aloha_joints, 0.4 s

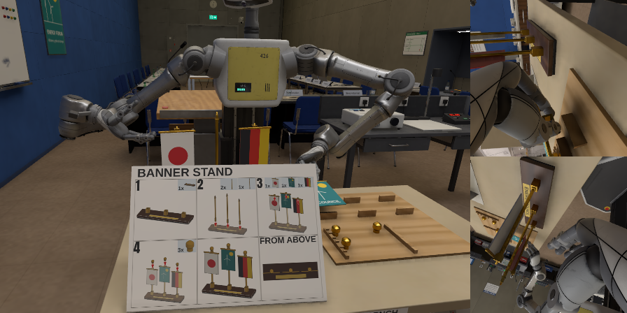R joints -10 53 20 88 -53 100 -77, 407 -427 293, 23 91 33, -10 36 -93, 104, tips 9 -10 133, 25 112 135, 7 113 135, -11 113 131. L joints 58 62 -120 121 -55 -45 59, 467 150 66, 80 0 -60, 0 100 0, 1, tips 17 -39 134, 17 -64 136, 7 -48 69, -11 -46 61. Torso joints 788. Base. Camera 1481 -293 509, -94 15 -31, 15 99 2
[1.020, 1.085, -2.095, 2.113, -0.964, -0.785, 1.031, 0.01, 0.017, -0.039, 0.134, 0.017, -0.064, 0.136, 0.007, -0.048, 0.069, -0.011, -0.046, 0.061, -0.170, 0.921, 0.352, 1.538, -0.927, 1.753, -1.335, 1.00, 0.009, -0.010, 0.133, 0.025, 0.112, 0.135, 0.007, 0.113, 0.135, -0.011, 0.113, 0.131, 0.788, 0.000, 0.000, 0.000]

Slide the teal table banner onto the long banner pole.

[1.034, 1.094, -2.089, 2.127, -0.946, -0.773, 1.030, 0.00, 0.021, -0.075, 0.116, 0.024, -0.029, 0.117, 0.007, -0.048, 0.068, -0.011, -0.046, 0.060, -0.170, 0.921, 0.352, 1.538, -0.927, 1.753, -1.336, 1.00, 0.009, -0.010, 0.133, 0.025, 0.112, 0.135, 0.007, 0.113, 0.135, -0.011, 0.113, 0.131, 0.788, 0.000, 0.000, 0.000]
